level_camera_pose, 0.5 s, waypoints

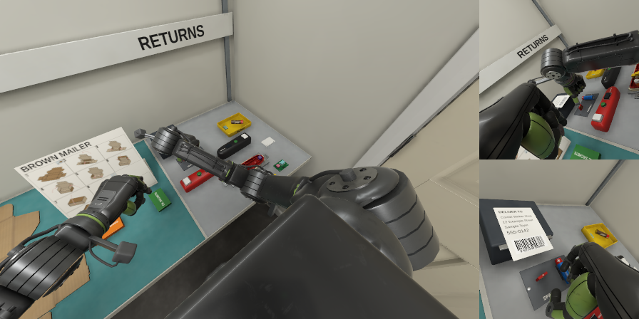R -222 531 445, -14 99 3, 23 0 97, 18, tips 17 24 106, 17 70 108, 6 43 74, -10 40 66, -22 39 60. L -250 413 214, 6 88 48, -8 48 -87, 0, tips 21 -44 80, 17 -47 124, 6 -44 74, -10 -40 66, -22 -38 60. Base. Head -39 52. Camera 593, 0 78 62, 100 0 0
R445633361486599503523500597018t500500500i500500500m500500500r500500500l500500500 L437603304506588548492548413000t500500500i500500500m500500500r500500500l500500500 B500500500 E500500

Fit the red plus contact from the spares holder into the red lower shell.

R441642367494599515568493573018t500500501i500499500 L437603303i500499500l500499501
